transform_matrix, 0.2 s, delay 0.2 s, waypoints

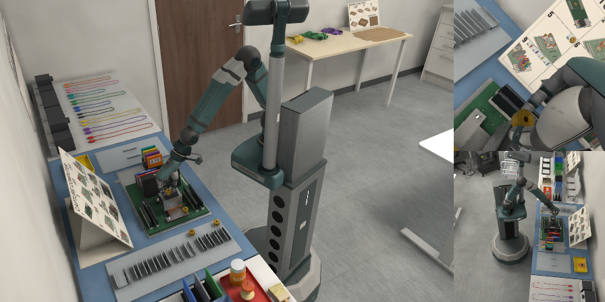R 162 514 143, 0 1 -100, 22 97 1, 9, tips 15 30 124, 16 64 125, 7 45 64. Base. Camera -748 1117 1064, 58 -59 -57, -72 -70 -1
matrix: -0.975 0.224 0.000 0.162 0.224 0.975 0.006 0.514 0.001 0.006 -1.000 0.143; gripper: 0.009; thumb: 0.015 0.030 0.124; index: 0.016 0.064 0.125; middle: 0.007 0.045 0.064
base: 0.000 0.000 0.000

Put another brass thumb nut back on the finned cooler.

matrix: -0.943 0.333 0.001 0.256 0.333 0.943 0.006 0.507 0.001 0.006 -1.000 0.127; gripper: 0.000; thumb: 0.016 0.037 0.123; index: 0.016 0.057 0.124
